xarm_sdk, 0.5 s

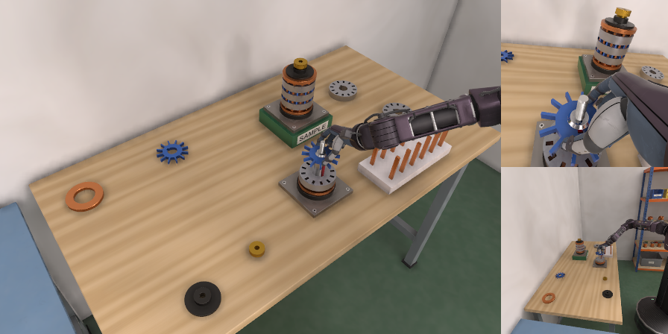R 553 -431 143, 45 24 -86, 51 -86 2, 36, tips 14 6 105, 13 71 105, 5 38 52, -9 36 47, -18 35 43. Base. Camera 427 355 891, 27 -64 -72, -92 -38 0
arm.set_servo_cartesian([553.3, -430.8, 143.2, 178.5, -30.8, 31.4])
arm.set_gripper_position(379)
arm.move_thumb(13.8, 5.9, 104.7)
arm.move_index(12.5, 70.9, 105.3)
arm.move_middle(5.2, 37.9, 52.4)
arm.move_ring(-8.6, 35.9, 46.7)
arm.move_little(-18.1, 34.7, 42.9)
base.move(0.0, 0.0, 0.0)

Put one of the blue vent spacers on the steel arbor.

arm.set_servo_cartesian([552.4, -431.2, 106.4, 178.6, -30.7, 31.9])
arm.set_gripper_position(218)
arm.move_thumb(15.4, 37.0, 98.8)
arm.move_index(16.1, 39.6, 98.3)
arm.move_middle(5.2, 37.4, 53.1)
arm.move_ring(-8.7, 36.2, 46.3)
arm.move_little(-17.6, 33.9, 43.6)
base.move(0.0, 0.1, 0.0)
